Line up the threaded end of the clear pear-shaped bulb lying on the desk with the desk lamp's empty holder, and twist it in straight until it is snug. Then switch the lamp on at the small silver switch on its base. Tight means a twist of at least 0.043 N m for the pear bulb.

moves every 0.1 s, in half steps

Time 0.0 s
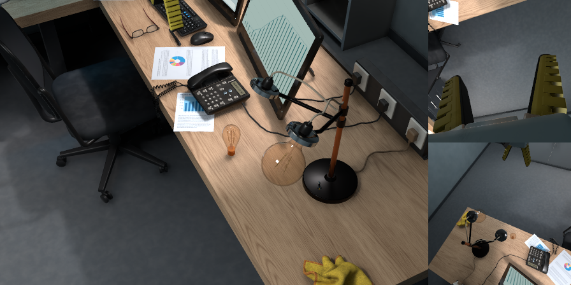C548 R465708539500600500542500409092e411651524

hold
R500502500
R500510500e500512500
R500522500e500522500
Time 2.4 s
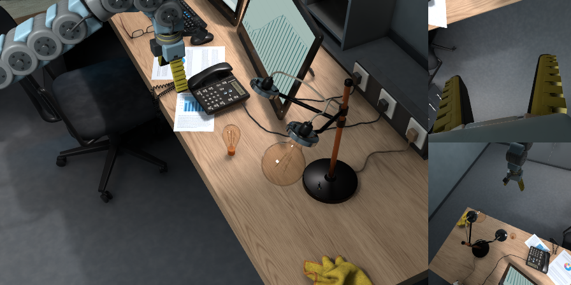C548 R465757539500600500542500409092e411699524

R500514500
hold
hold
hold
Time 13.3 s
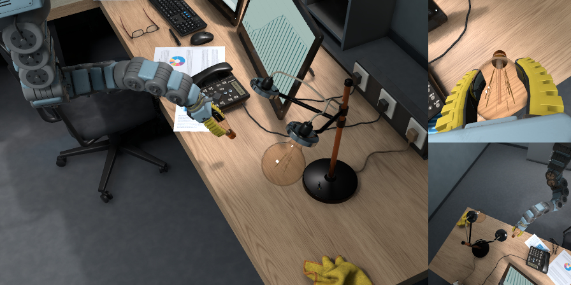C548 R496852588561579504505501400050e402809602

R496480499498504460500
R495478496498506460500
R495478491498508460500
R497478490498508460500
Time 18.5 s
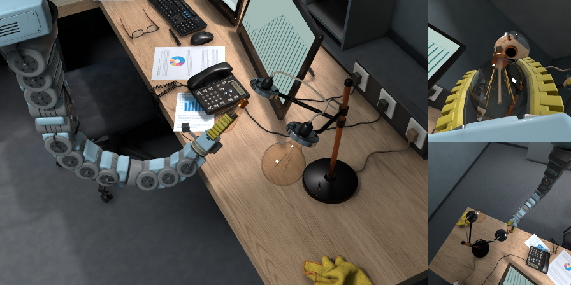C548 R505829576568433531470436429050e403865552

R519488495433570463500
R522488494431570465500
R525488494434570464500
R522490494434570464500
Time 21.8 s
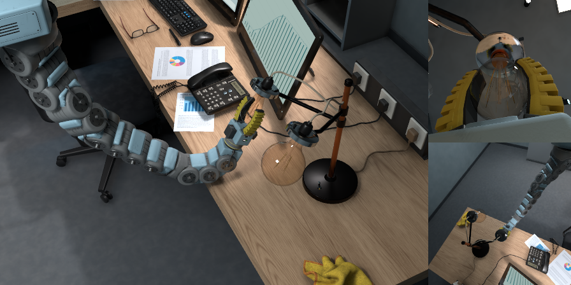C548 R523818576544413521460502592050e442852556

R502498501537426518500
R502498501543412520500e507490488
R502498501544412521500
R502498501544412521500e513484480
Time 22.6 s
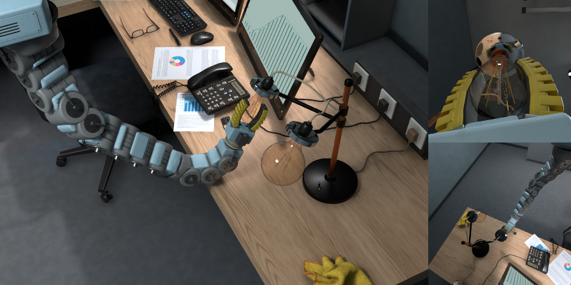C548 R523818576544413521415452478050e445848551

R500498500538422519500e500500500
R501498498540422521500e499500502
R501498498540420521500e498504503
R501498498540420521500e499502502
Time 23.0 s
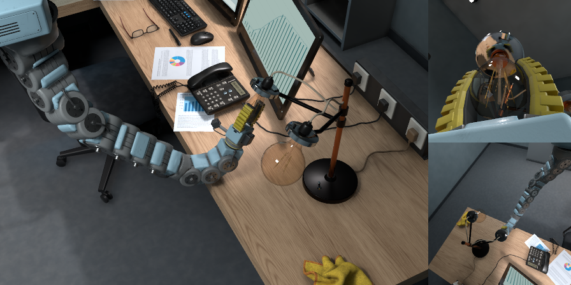C548 R523818576544413521453458422050e445848550

R500498500540422521500e496504505
R501498498540422521500e495504506
R501498498540420521500e494504505
R501498498540420521500e495506506
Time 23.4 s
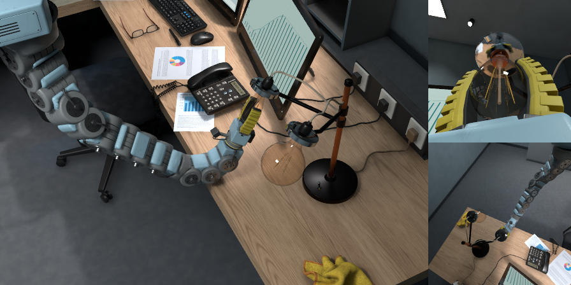C548 R523818576544412521514483402050e445848550

R501498498540422521500e494506508
R501498498540422521500e497500500
R501498498540422521500e495502504
R503498500540420521500e494504508
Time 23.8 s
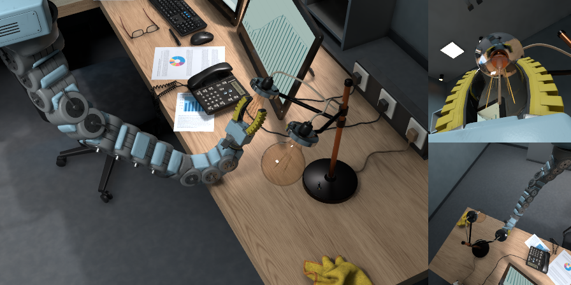C548 R523817576544412521567516428050e446848550

R503498500540420521500e495504506
R503498500540422521500e494504505
R503498500538422519500e495504506
R503500500540422521500e494504508
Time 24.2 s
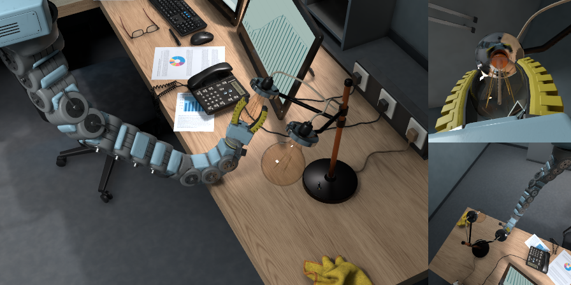C548 R523817576543412521590541487050e445848551

R502500501540420521500e497500500
R503500500540420521500e498500499
R503500500540422521500e496500502
R503500500538422519500e495504506
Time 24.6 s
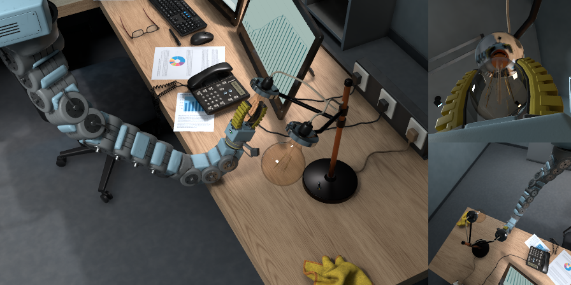C548 R523817576543412521571547552050e446848550

R502500501540420521500e494506508
R502500501540420521500e498498499
R503500500538422519500e501496496
R502500501528442516500e498500499
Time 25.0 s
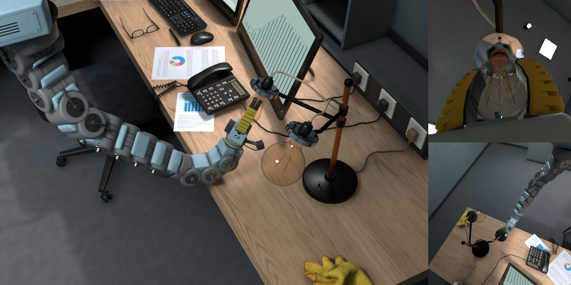C548 R523817576543412521519531593050e446848550

R502500501512474507500
Re498502503
R502500501499500502500
hold
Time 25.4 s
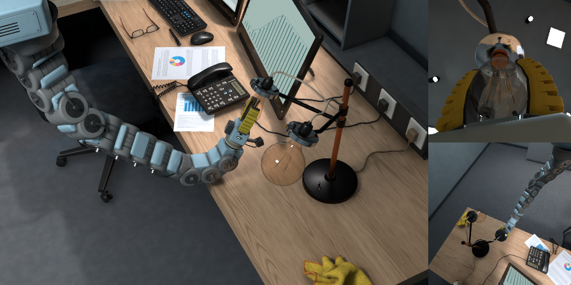C548 R523817576544412521507526596050e445848550

hold
R502500501499500502526
hold
hold
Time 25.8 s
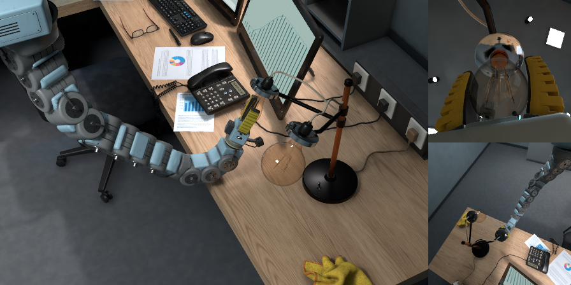C548 R523817576544413521507527596078e445848551

hold
hold
R501502498489524494500e500502503
R501502498471560485500
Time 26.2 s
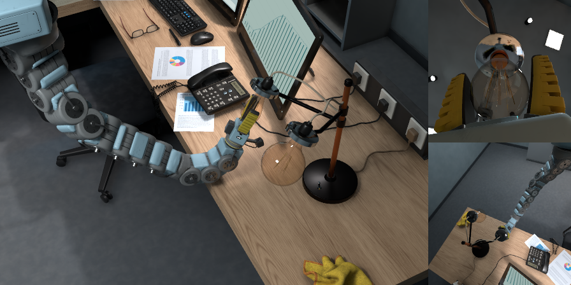C548 R523817576544413521515530594081e445848551

R500500500457582480500
R498502503456590479500
R497502500454592477500
R500502500454592477500
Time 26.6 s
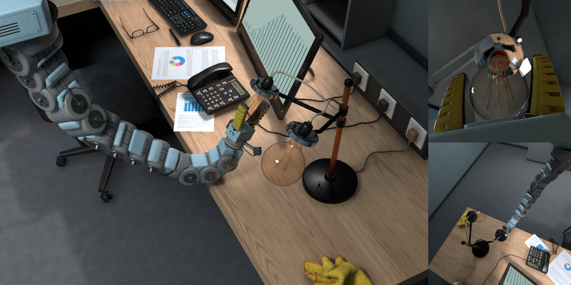C548 R523817576544413522572548550081e442852555

R497500500456590479500
R500498500456592479500
R499500502454592477500
R503500500454592477500
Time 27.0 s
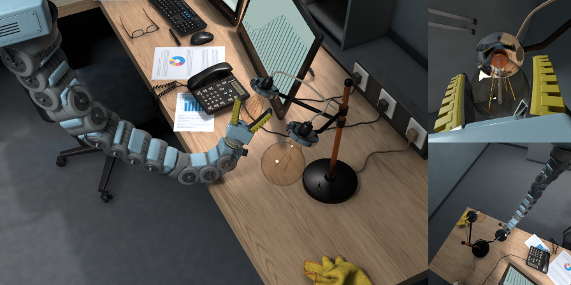C548 R523817576544413521589538475081e441853556

R501500498454592477500
R500500500456590479500
R499502502456592479500
R500502500453592479500
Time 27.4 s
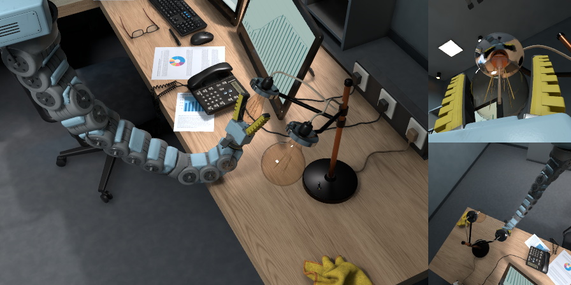C548 R523817576544413521552506415081e441854557

R500500500453592479500
R500498500454592477500
R500498500454590477500
R501500498454590477500
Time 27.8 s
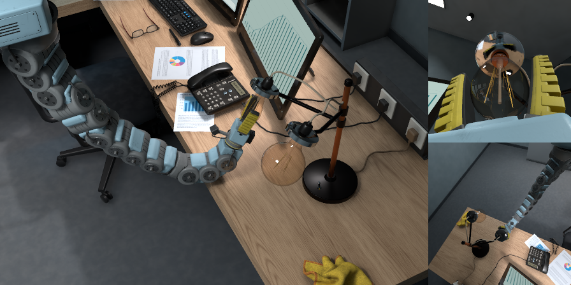C548 R523817576544413521484469406081e441854557

R500500500465572483500
R500498500483534492500
R499500502497508498500
hold
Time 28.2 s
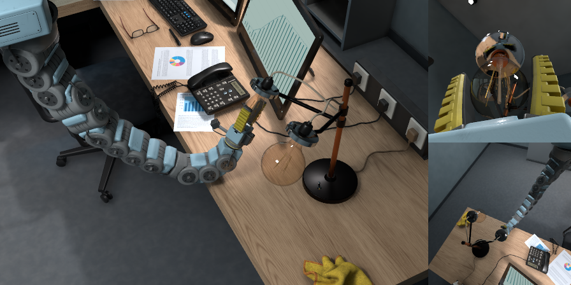C548 R523817576544413521452457423081e441854557

R502500501500500500475
R500500500
hold
hold
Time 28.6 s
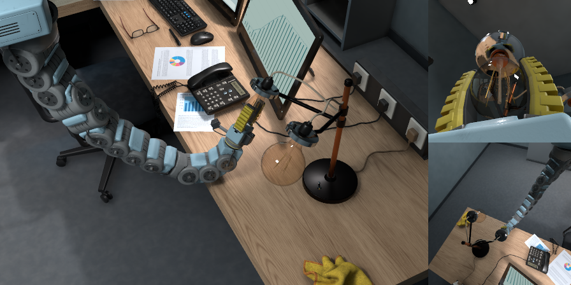C548 R523817576544413521452457423056e441854557

hold
hold
hold
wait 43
R500500500512478504500
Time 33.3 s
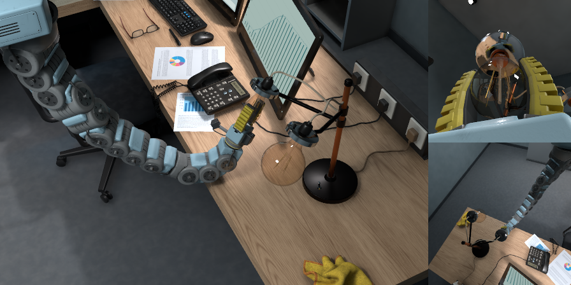C548 R523817576544413521454458422056e441854557

R500500500530440513500
R500500500543416520500
R500500500546410523500
R500500500546410523500
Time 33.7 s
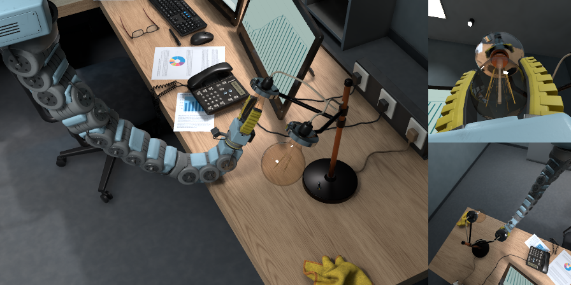C548 R523817576544413521516484403056e441854557

R500500500546410523500
R500500500547408521500e506492495
R500500500547408521500
R501500498546408523497
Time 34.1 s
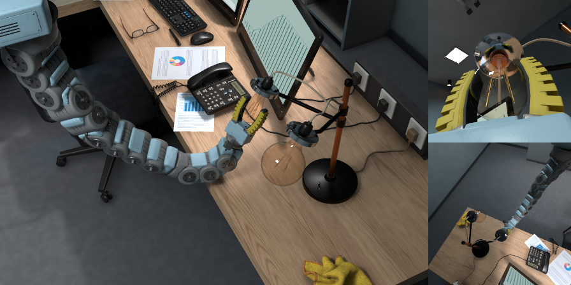C548 R523817576544413521575522437056e441853557

R500500500546408523500
R500500500546408523500
R500500500546408523500
R500500500546408523500
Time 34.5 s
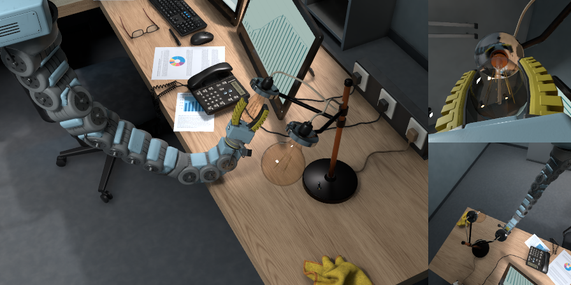C548 R523817576544413521588547511055e441853556

R500500500546408523500e506492492
R501500498546410523500
R501500498546410523500
R500500500546408523500
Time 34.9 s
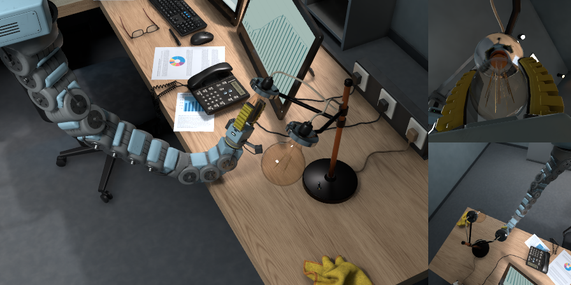C548 R523817576544413521547543577055e442852555

R500500500547408521500e513484480
R500500500536430515500
R498500499517466508500
hold
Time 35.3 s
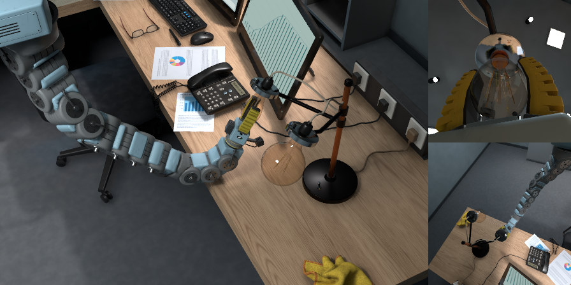C548 R523817576544413521507526596055e444849552

R500500500
hold
R500500500498500499524
hold
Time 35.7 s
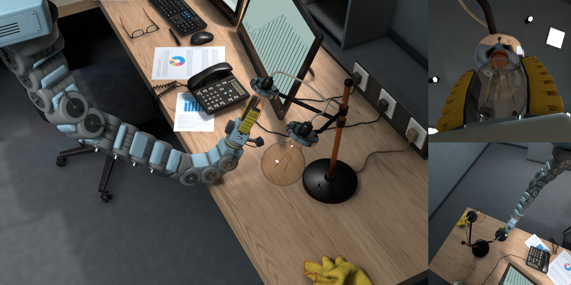C548 R523817576544412521507527596068e445849551

hold
hold
R500500500490522497500
R500500500470558487500
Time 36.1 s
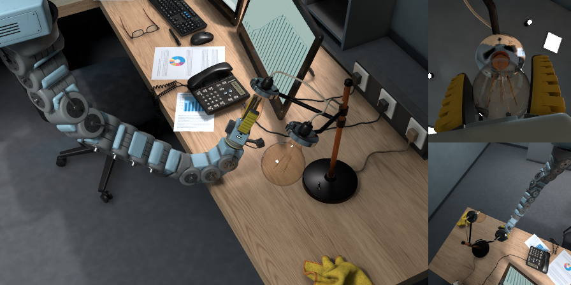C548 R523817576544413521520533592081e444849552

R498504503457584480500
R501500498456592476500
R500500500457592477500
R500498500456592479500
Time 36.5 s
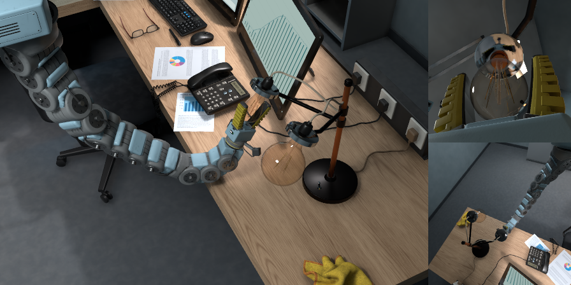C548 R523817576544413521577549542081e443852555

R499500502454592477500
R500500500454590477500
R502500501454590477500
R499502502456592479500
